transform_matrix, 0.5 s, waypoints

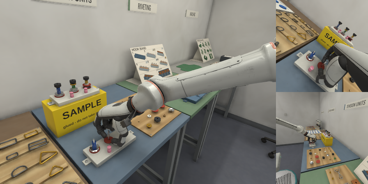R 654 -18 11, 11 2 -99, 99 -12 11, 15, tips 24 40 155, 25 89 158, 9 64 89, -14 61 80, -31 59 72. Camera 369 363 441, 37 -83 -42, -90 -43 5
matrix: 0.116 0.987 0.113 0.654 0.993 -0.119 0.022 -0.018 0.035 0.109 -0.993 0.011; gripper: 0.015; thumb: 0.024 0.040 0.155; index: 0.025 0.089 0.158; middle: 0.009 0.064 0.089; ring: -0.014 0.061 0.080; little: -0.031 0.059 0.072

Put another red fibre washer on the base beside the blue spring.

matrix: 0.116 0.987 0.114 0.655 0.993 -0.120 0.022 -0.017 0.036 0.110 -0.993 0.009; thumb: 0.024 0.039 0.155; middle: 0.009 0.063 0.089; ring: -0.014 0.061 0.079; little: -0.030 0.059 0.073
